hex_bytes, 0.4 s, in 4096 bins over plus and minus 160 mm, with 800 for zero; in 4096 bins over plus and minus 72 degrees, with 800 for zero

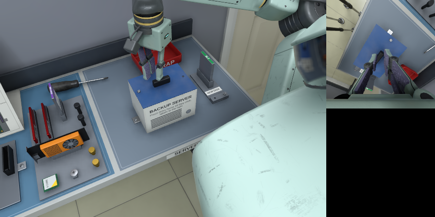R -42 440 496, 1 100 0, -86 1 51, 18. Camera 611, -3 77 64, 100 4 0

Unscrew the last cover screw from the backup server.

9698E0944808807B30DA0
